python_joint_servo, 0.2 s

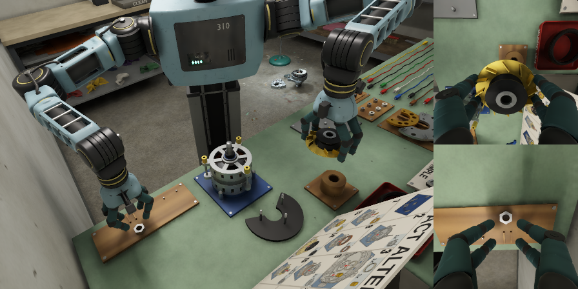R joints 76 56 -83 100 -99 86 -74, 483 -258 52, -1 0 -100, 46 -89 0, 34, tips 18 -25 131, 19 25 131, -19 25 131, -19 -25 131. L joints 121 54 -117 111 -74 83 80, 447 226 170, 0 1 -100, 87 49 0, 85, tips 19 51 132, 19 -51 132, -19 -50 132, -19 51 132. Torso joints 700. Base. Camera 917 -51 611, -76 3 -65, 11 99 -9
right.servo_j([1.321, 0.976, -1.452, 1.739, -1.719, 1.508, -1.294])
right.gripper.move(0.034)
right.move_thumb(0.018, -0.025, 0.131)
right.move_index(0.019, 0.025, 0.131)
right.move_middle(-0.019, 0.025, 0.131)
right.move_ring(-0.019, -0.025, 0.131)
left.servo_j([2.117, 0.944, -2.046, 1.930, -1.292, 1.450, 1.405])
left.gripper.move(0.085)
left.move_thumb(0.019, 0.051, 0.132)
left.move_index(0.019, -0.051, 0.132)
left.move_middle(-0.019, -0.050, 0.132)
left.move_ring(-0.019, 0.051, 0.132)
torso.move(0.700)
base.move(0.000, 0.000, 0.000)

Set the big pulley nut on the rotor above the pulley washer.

right.servo_j([1.273, 0.971, -1.473, 1.724, -1.756, 1.443, -1.289])
right.gripper.move(0.027)
right.move_thumb(0.018, -0.020, 0.131)
right.move_index(0.019, 0.020, 0.131)
right.move_middle(-0.019, 0.019, 0.131)
right.move_ring(-0.019, -0.020, 0.131)
left.servo_j([2.146, 0.825, -1.982, 1.952, -1.210, 1.465, 1.537])
left.gripper.move(0.070)
left.move_thumb(0.019, 0.041, 0.133)
left.move_index(0.019, -0.035, 0.133)
left.move_middle(-0.019, -0.033, 0.133)
left.move_ring(-0.019, 0.034, 0.132)
